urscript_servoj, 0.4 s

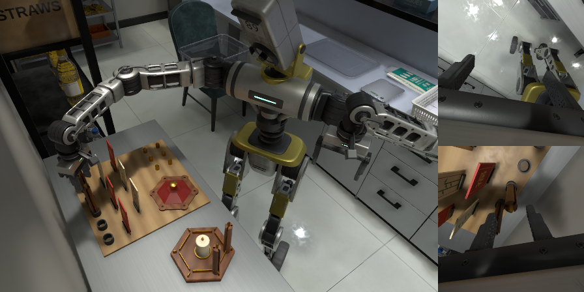R joints 89 53 -93 58 -89 87 -102, 534 -439 197, 0 0 -100, 95 30 0, 48. L joints 109 81 -69 143 125 -110 69, 220 271 354, 0 0 -100, 0 -100 0, 110. Torso joints 470. Base. Camera 925 259 1010, -65 -33 -69, -48 88 3
servoj([1.5579, 0.9195, -1.6166, 1.0184, -1.5489, 1.5234, -1.7754]) # right
rq_move(144) # right
servoj([1.8999, 1.4126, -1.1987, 2.4910, 2.1864, -1.9260, 1.2041]) # left
rq_move(0) # left
set_torso([0.470])
set_base([0.000, 0.000, 0.0000])

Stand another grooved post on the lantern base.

servoj([1.4708, 0.9072, -1.6229, 1.0028, -1.5537, 1.4314, -1.7778]) # right
servoj([1.9000, 1.4134, -1.1984, 2.4915, 2.1866, -1.9260, 1.2035]) # left
set_base([0.000, 0.000, 0.0002])
